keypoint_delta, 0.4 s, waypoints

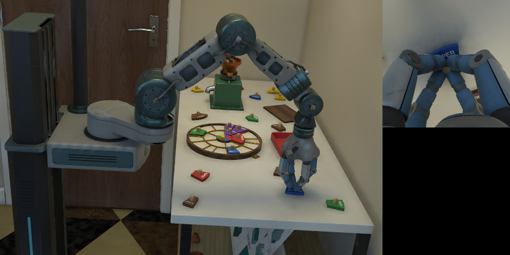R 358 755 1358, 0 100 0, -25 0 97, 9, tips 0 -14 157, 14 0 157, 0 14 158, -14 0 158. Base. Camera 783, 2 40 92, 100 -6 0

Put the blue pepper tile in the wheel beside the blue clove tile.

R487462522499500509501500491t500512493i482500489m500482489r518500489 B500500500
